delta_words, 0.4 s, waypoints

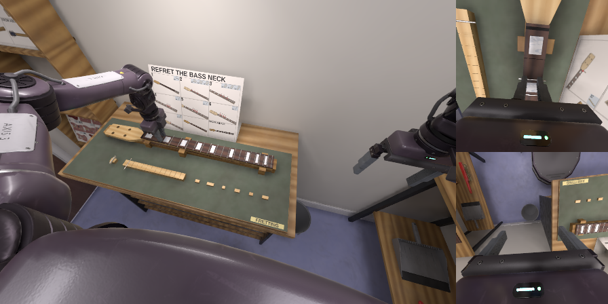R 379 375 199, 0 100 0, -96 0 27, 110. L -300 600 512, 1 100 0, 25 0 97, 20. Base. Head 16 54. Camera 679, 0 82 58, 100 0 0

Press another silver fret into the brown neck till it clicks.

R right 0 tipaway 0 L down 4 away 1 B500500500
